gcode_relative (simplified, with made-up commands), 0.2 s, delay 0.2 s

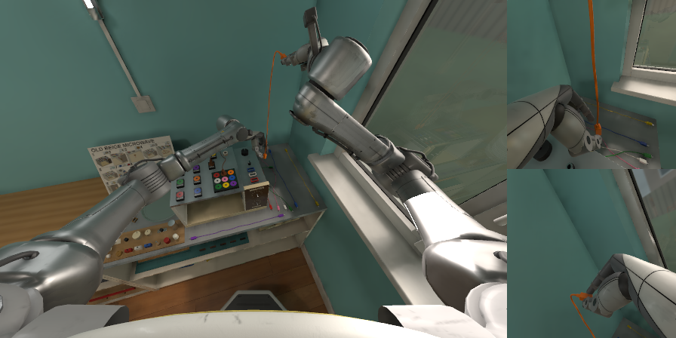R 679 -100 1480, 71 58 -39, 68 -72 16, 1, tips 16 38 135, 17 62 136, 7 48 68, -11 46 61. L 728 -49 1072, -26 -39 -88, -86 51 3, 16, tips 15 -28 134, 16 -73 135, 7 -47 81, -11 -43 71. Base. Head 0 49. Camera 136 -1 1635, 66 0 -75, 0 -100 0

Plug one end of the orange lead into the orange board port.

T1 G91 G1 X0.0 Y0.0 Z0.0 A0.0 B0.0 C0.0 S0.0
T2 G91 G1 X-0.2 Y-0.9 Z-0.2 A0.0 B0.0 C0.0 S16.6
